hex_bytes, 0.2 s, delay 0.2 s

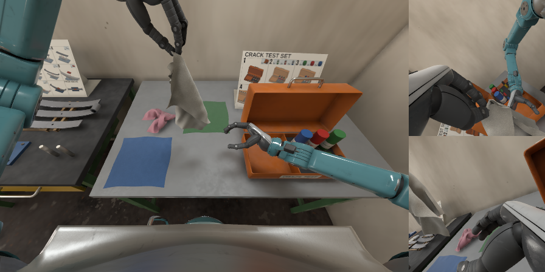R 91 403 282, -97 24 -9, -12 -10 99, 50, tips 15 15 124, 21 79 125, 4 79 125. L -66 127 325, 34 94 -3, -94 34 8, 0, tips 18 -43 123, 22 -57 125, 4 -53 124. Base. Head 0 54. Camera 1399, 0 81 58, 100 0 0

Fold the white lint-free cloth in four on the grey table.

8618CD8988949507BA7AD800800800800800800800800800800800800800800800FE6800800800800800800800800800800800800800800
